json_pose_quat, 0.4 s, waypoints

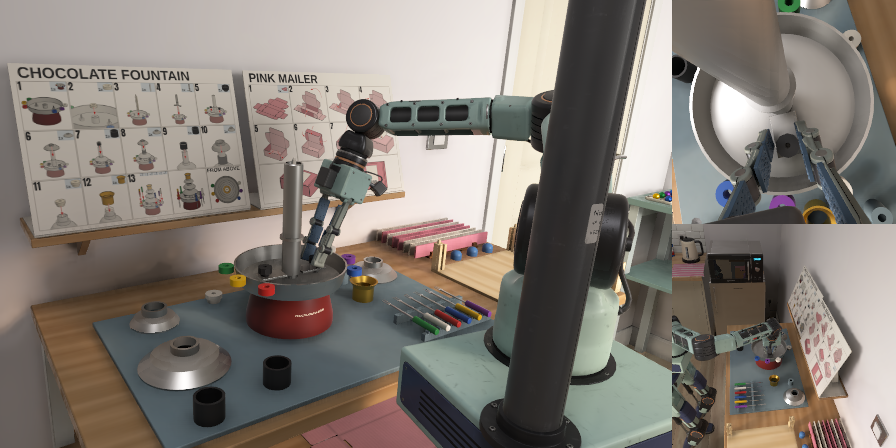R 548 84 983, -7 38 -92, 98 18 0, 29. Base. Camera -390 497 1358, 86 -42 -29, -42 -90 5
{"arm": {"position": [0.548, 0.084, 0.983], "rotation": [0.151, -0.628, -0.753, -0.128], "gripper": 0.029}, "base": [0.000, 0.000, 0.000]}

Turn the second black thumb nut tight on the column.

{"arm": {"position": [0.555, 0.077, 0.983], "rotation": [0.152, -0.628, -0.752, -0.128]}}
